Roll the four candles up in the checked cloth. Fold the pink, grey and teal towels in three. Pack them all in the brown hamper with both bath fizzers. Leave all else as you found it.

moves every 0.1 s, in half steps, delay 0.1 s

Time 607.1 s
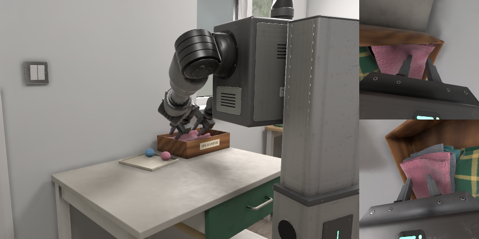C509 R521580665456578545555562444037e581532571 L490580634462577551446436555036e496529530

Le490464515
Le495462517
Le501460518
Le504460517
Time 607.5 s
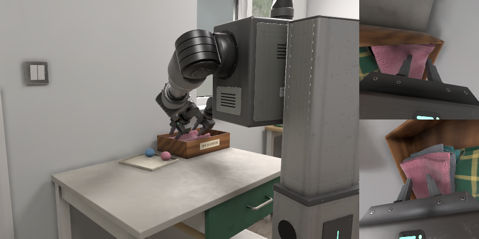C509 R521580665456578545555562444037e581532571 L490580634462577551446436555036e494522533

Le511456520
Le516456519
Le521462517
Le524468514
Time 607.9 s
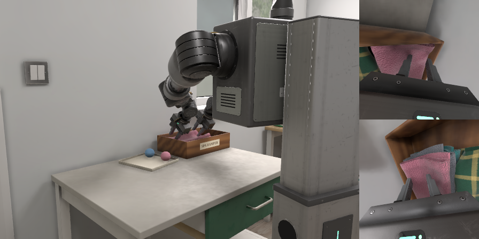C509 R521580665456578545555562444037e581532571 L490580634462577551446437555036e496514537

Le527468513
Le534474512
Le535478510
Le527484507
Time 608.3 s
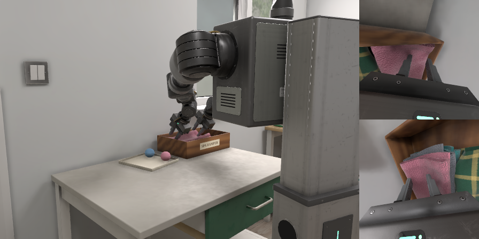C509 R521580665456578545555562444037e581532571 L490580634462577551446437555036e501508540

Re513506505
R500498500e523508512
Re530504516
Re529498518
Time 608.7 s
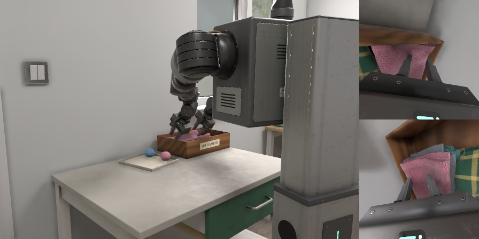C509 R521580665456578545555562444037e584533572 L490580634462577551446437555036e504506541

Re529494520
R500500500e527488519
Re523484522
Re523478522
